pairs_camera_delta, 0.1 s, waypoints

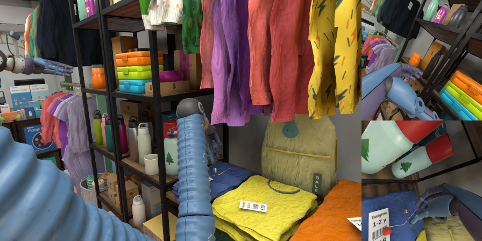R 125 141 890, 36 92 15, 32 -28 91, 32, tips 15 18 144, 24 64 143, 6 65 142, -9 31 70. L -451 -199 930, 92 18 33, 29 25 -93, 116, tips 15 27 139, 23 -111 142, 6 -111 142, -11 -111 137. Camera 444, -5 -97 -23

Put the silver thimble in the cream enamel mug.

R: position x=+0 y=+6 z=+2 rotation rx=+0.3 ry=+0.7 rz=+0.0 grip=-1 thumb thumb_x=+0 thumb_y=-1 thumb_z=+0 index index_x=+0 index_y=+0 index_z=+0 middle middle_x=+0 middle_y=+0 middle_z=+0 ring ring_x=+0 ring_y=+0 ring_z=-1 | L: position x=+0 y=+0 z=-1 rotation rx=+0.2 ry=+0.0 rz=-0.2
